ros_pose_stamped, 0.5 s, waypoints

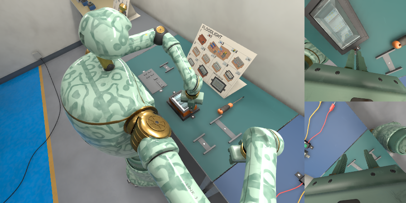R 307 -428 190, 0 0 -100, -84 54 0, 52. L 362 -81 89, 1 0 -100, 68 -74 0, 8. Base. Camera 36 -443 855, 17 57 -81, 84 -51 -18
right_pose: {position: {x: 0.3073, y: -0.4283, z: 0.1897}, orientation: {x: -0.480, y: 0.877, z: 0.001, w: 0.003}}
right_gripper: {position: 0.0519}
left_pose: {position: {x: 0.3616, y: -0.0807, z: 0.0891}, orientation: {x: 0.932, y: 0.362, z: 0.003, w: 0.001}}
left_gripper: {position: 0.0080}
base: {forward: 0.0000, left: 0.0000, turn_left: 0.000}

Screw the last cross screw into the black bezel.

right_pose: {position: {x: 0.3070, y: -0.4283, z: 0.1899}, orientation: {x: -0.480, y: 0.877, z: 0.001, w: 0.003}}
left_pose: {position: {x: 0.3625, y: -0.0789, z: 0.0831}, orientation: {x: 0.933, y: 0.360, z: 0.003, w: 0.003}}
left_gripper: {position: 0.0051}
